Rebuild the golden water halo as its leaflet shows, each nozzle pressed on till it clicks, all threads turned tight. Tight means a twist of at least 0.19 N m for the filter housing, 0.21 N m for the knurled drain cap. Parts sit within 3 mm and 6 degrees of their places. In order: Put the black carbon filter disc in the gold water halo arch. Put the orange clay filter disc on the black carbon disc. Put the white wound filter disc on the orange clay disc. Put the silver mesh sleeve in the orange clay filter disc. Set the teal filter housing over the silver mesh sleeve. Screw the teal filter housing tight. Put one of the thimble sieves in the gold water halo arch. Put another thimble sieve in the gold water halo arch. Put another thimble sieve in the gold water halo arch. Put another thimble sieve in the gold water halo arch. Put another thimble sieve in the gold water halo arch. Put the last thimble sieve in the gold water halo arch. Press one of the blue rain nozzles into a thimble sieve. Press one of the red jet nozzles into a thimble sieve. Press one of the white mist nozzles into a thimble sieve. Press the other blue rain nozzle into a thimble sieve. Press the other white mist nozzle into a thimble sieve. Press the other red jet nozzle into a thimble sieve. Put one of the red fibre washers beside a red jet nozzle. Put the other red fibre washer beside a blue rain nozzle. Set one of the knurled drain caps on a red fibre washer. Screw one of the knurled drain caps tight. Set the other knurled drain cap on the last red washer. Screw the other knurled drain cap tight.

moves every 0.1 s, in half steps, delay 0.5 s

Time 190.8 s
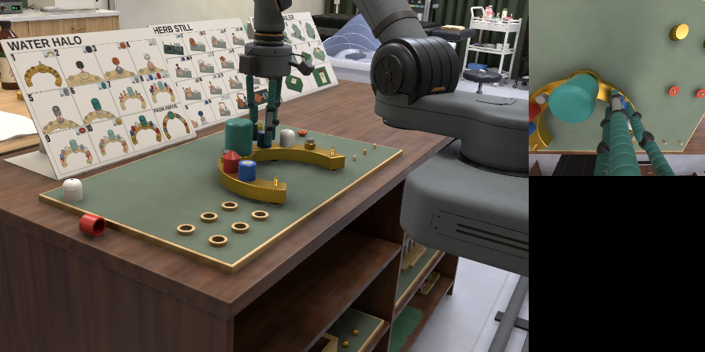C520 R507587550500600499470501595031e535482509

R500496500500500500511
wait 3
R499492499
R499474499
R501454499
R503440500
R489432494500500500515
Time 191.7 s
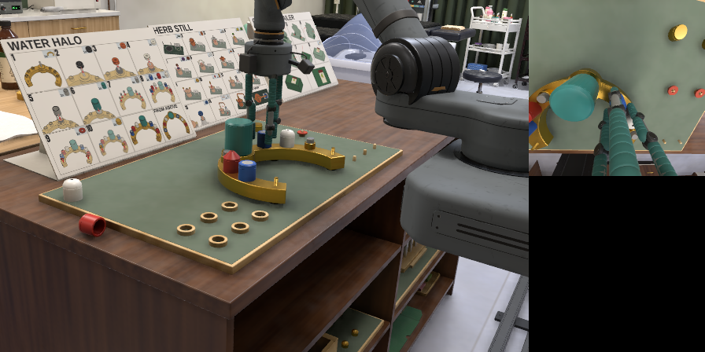C520 R507587550500600499470501595042e535482509

R465432483
R437450471500500500500
R415480459
R401502453501500501500
R397508452
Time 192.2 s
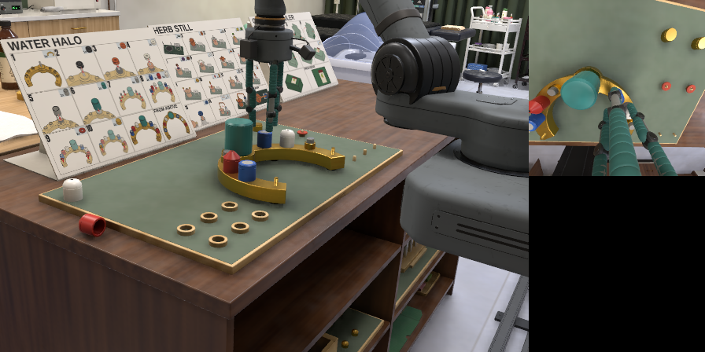C520 R507578550500600499470501595042e538479506

R400506452500500503500
R399506455
R399506455501500504500
R398506453
R405510455501500504500
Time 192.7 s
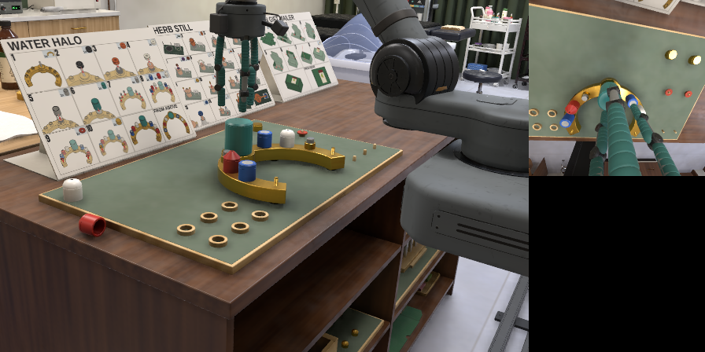C520 R489567542500600500470500595057e530480501

R415522462501500504500
R437534474
R466538488
R489530497
hold
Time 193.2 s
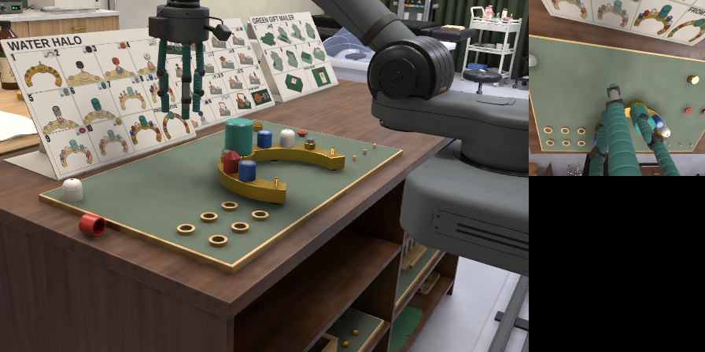C520 R462569529498600500470500596057e512492496

hold
hold
R500500503
hold
hold
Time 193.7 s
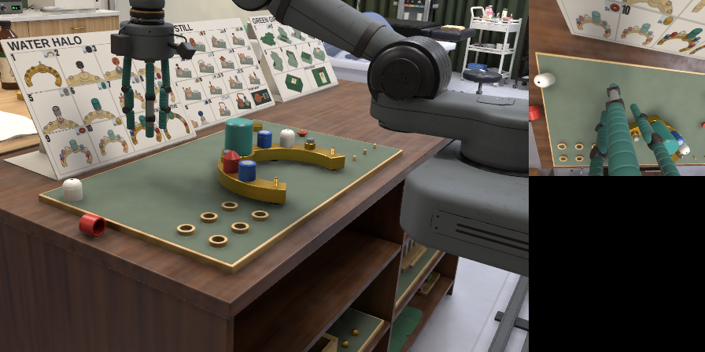C520 R448576522498600501470499596057e503504494

hold
hold
R500502500
hold
hold
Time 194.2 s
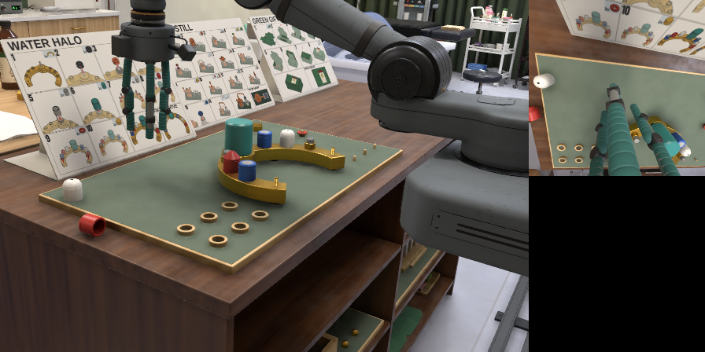C520 R448577522497600501470498596057e503504494

hold
B500503500
B500513500
B499528500
B499542499
B499552499
B498557500
B498558500
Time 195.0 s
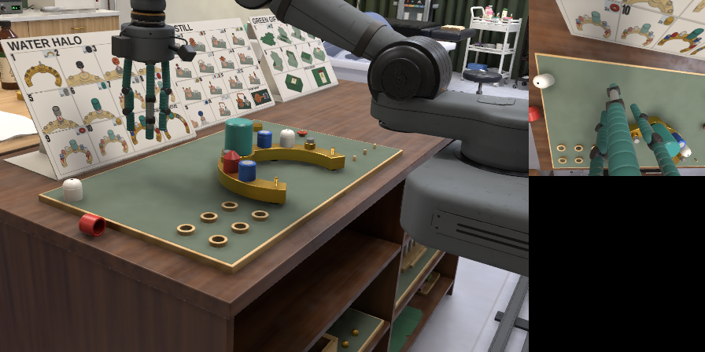C520 R448577522497600501470498596057e503504494

B498553499
B499545499
B499534500
B499520500
hold
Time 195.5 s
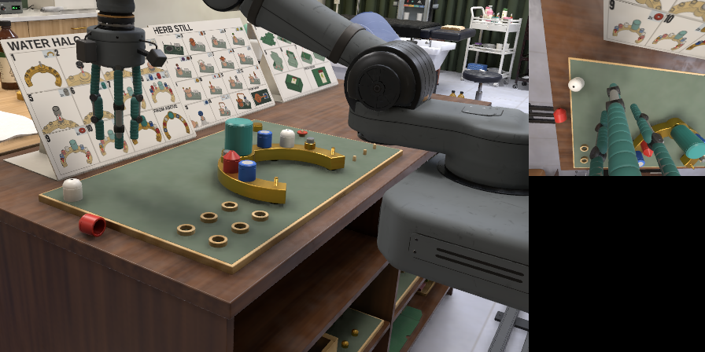C520 R436577503497600500471499596057e490504475

hold
hold
hold
hold
hold
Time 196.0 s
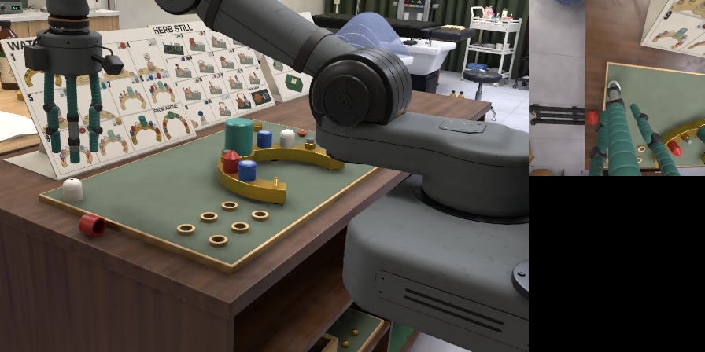C520 R424578484497600501471498596057e478504456

hold
R494514500
R489530500
R487536501
R490532501500498500500
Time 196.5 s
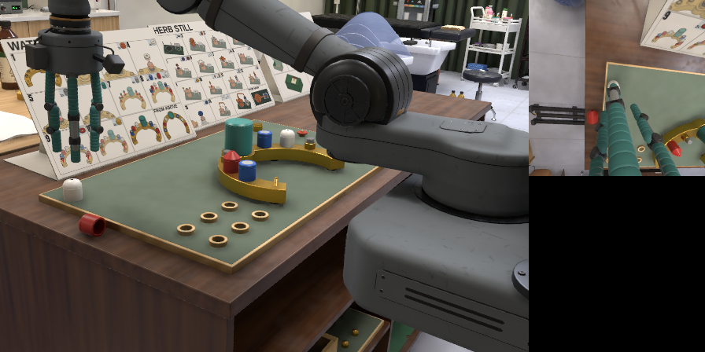C520 R424577485497600501471498596057e479504456

R492522500
R494512500
hold
hold
R500500500
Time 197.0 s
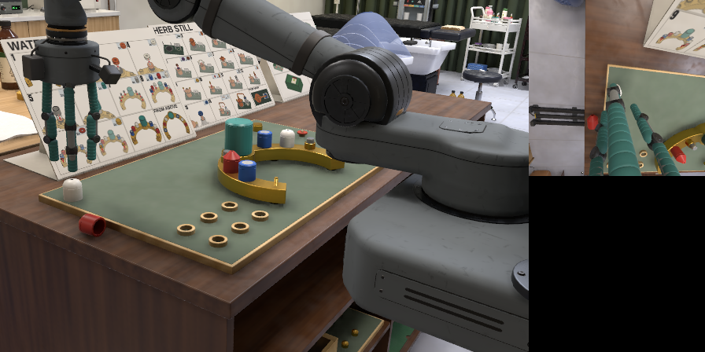C520 R423582485497600501471499596057e477508457

hold
R500502500
R501514501499500499500
R501526501
R499534501500500497500
R500534500
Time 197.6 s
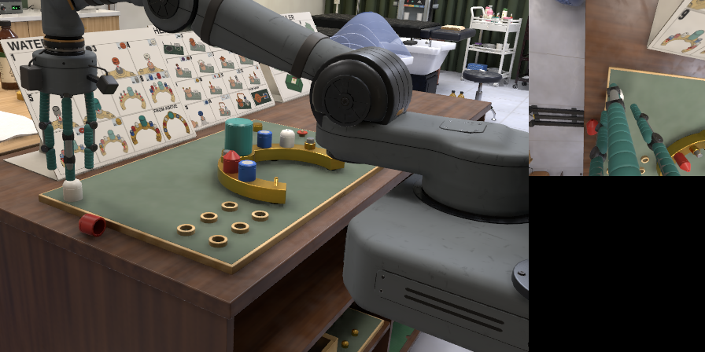C520 R421586484497600501470499595057e476510457

R500530500
R500522500
R499512501
hold
R500500500
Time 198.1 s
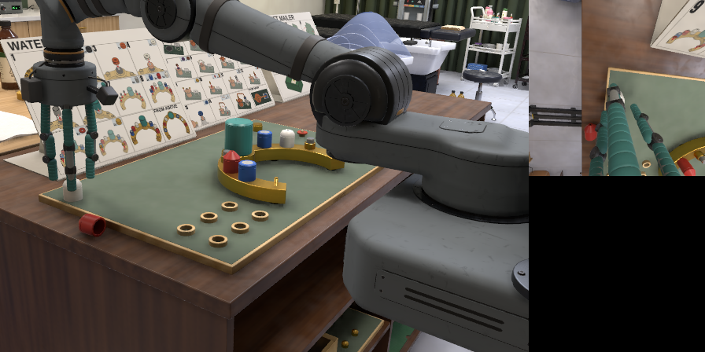C520 R421591485498600500470499595057e475514457

R500500500500500500468
hold
hold
hold
hold
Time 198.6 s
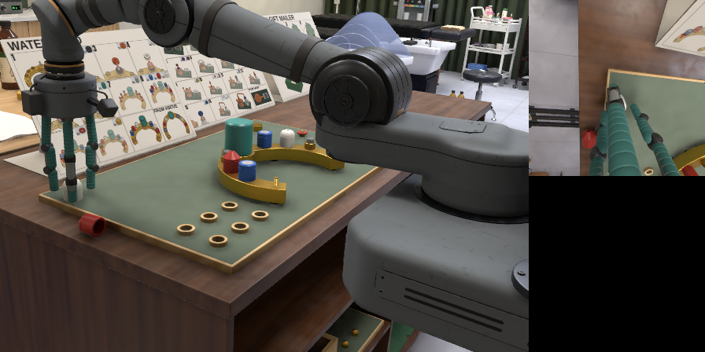C520 R421596485499600500470499595057e475515457

hold
hold
hold
R500502500500500500493
R500502500500500500504
